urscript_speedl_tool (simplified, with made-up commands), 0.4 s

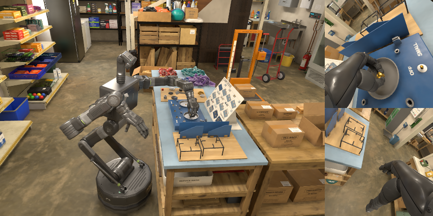R -118 720 1004, 0 100 0, 97 0 -26, 96, tips 15 -12 123, 21 106 124, 4 106 125, -13 107 122, -28 104 102. L 249 892 1490, 0 100 1, -41 -1 91, 9, tips 17 -36 123, 24 -60 125, 6 -60 124, -10 -40 59, -21 -40 54. Base. Camera 962, 2 49 87, 100 -3 0

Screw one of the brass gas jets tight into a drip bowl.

right: speedl(in_tool([0.000, 0.000, 0.000, 0.00, 0.00, 0.00]), a=5)
right: rq_move(0)
right: set_thumb([0.000, 0.000, 0.000])
right: set_index([0.000, 0.000, 0.000])
right: set_middle([0.000, 0.000, 0.000])
right: set_ring([0.000, 0.000, 0.000])
right: set_little([0.000, 0.000, 0.000])
left: speedl(in_tool([-0.001, 0.000, 0.003, 0.00, 0.00, 1.87]), a=5)
left: rq_move(255)
left: set_thumb([-0.003, -0.001, 0.001])
left: set_index([0.000, 0.000, 0.000])
left: set_middle([0.000, 0.000, 0.000])
left: set_ring([-0.001, -0.003, -0.006])
left: set_little([-0.001, -0.002, -0.003])
set_base([0.000, 0.000, 0.000])
